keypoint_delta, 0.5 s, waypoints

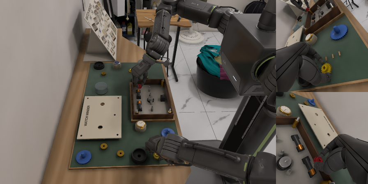R 25 638 761, -1 100 0, -86 -1 -51, 4, tips 13 27 104, 13 49 105, 6 38 54, -8 35 49, -18 35 44. L 93 693 439, 0 100 0, 39 0 -92, 16, tips 12 -20 104, 12 -60 105, 6 -37 62, -8 -34 55, -18 -33 50. Base. Camera 1539, 2 67 75, 100 -3 0

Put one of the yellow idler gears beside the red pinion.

R554514468498500498506501502t501507498i501493498m500500500r500500500l500500500 L500500500501500495498500504t500500500i500500500m500500500r500500500l500500499 B500500500
